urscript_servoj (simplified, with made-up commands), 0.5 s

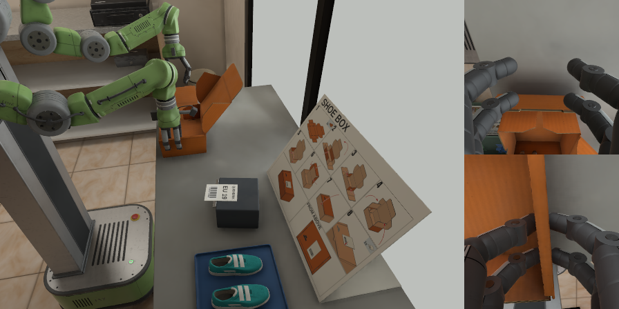R joints -16 -33 73 65 133 130 -117, 420 -103 48, 1 0 -100, -8 -100 0, 3, tips 18 -7 145, 18 11 146, -18 14 144, -18 -5 145. L joints 22 -22 78 52 136 148 -76, 453 276 102, 0 -28 -96, 100 0 0, 44, tips 19 30 147, 18 -30 147, -18 -31 147, -18 31 146. Torso joints 720. Base. Camera 483 -938 658, 12 77 -63, 98 -18 -2
right: servoj([-0.2712, -0.5724, 1.2681, 1.1272, 2.3140, 2.2776, -2.0463])
right: rq_move(250)
right: set_thumb([0.018, -0.007, 0.145])
right: set_index([0.018, 0.011, 0.146])
right: set_middle([-0.018, 0.014, 0.144])
right: set_ring([-0.018, -0.005, 0.145])
left: servoj([0.3791, -0.3769, 1.3551, 0.9017, 2.3737, 2.5857, -1.3334])
left: rq_move(165)
left: set_thumb([0.019, 0.030, 0.147])
left: set_index([0.018, -0.030, 0.147])
left: set_middle([-0.018, -0.031, 0.147])
left: set_ring([-0.018, 0.031, 0.146])
set_torso([0.720])
set_base([0.000, 0.000, 0.0000])

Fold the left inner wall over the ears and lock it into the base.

right: servoj([-0.2710, -0.5735, 1.2660, 1.1299, 2.3156, 2.2741, -2.0438])
right: rq_move(255)
right: set_thumb([0.019, 0.019, 0.128])
right: set_index([0.018, -0.029, 0.118])
right: set_middle([-0.018, -0.013, 0.129])
right: set_ring([-0.018, 0.019, 0.131])
left: servoj([0.3202, -0.3855, 1.3166, 0.9647, 2.3825, 2.6030, -1.1633])
left: rq_move(164)
left: set_thumb([0.019, 0.031, 0.147])
left: set_index([0.018, -0.031, 0.147])
left: set_middle([-0.018, -0.031, 0.146])
left: set_ring([-0.018, 0.031, 0.147])
